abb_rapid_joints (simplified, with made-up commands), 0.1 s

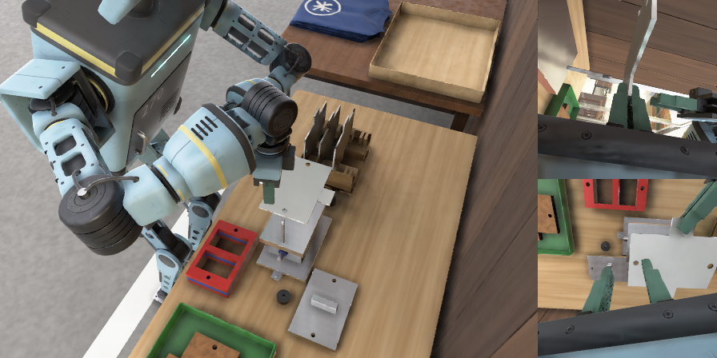R joints 123 42 -85 103 -79 101 -134, 482 -202 299, -1 -1 -100, -27 96 -1, 38. L joints 80 14 -98 121 -34 -76 -3, 432 -111 216, 84 -54 -1, 1 1 100, 3. Torso joints 441. Base. Camera 714 -720 1005, -27 59 -77, 92 39 -2
T_ROB_R: MoveAbsJ [123.1,41.9,-84.8,102.5,-79.5,100.8,-133.7], v10, fine, tool0;
T_ROB_R: g_MoveTo 37.9;
T_ROB_L: MoveAbsJ [79.8,13.6,-97.5,120.7,-33.7,-75.7,-3.2], v10, fine, tool0;
T_ROB_L: g_MoveTo 3.1;
Set_torso [441.1];
Set_base [0.0,0.0,0.0];

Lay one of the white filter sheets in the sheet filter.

T_ROB_R: MoveAbsJ [123.2,41.2,-84.6,101.9,-79.3,101.0,-134.1], v50, fine, tool0;
T_ROB_R: g_MoveTo 34.9;
T_ROB_L: MoveAbsJ [78.9,13.2,-98.4,119.3,-35.7,-75.2,-2.7], v80, fine, tool0;
T_ROB_L: g_MoveTo 0.4;
Set_base [0.1,0.0,0.0];
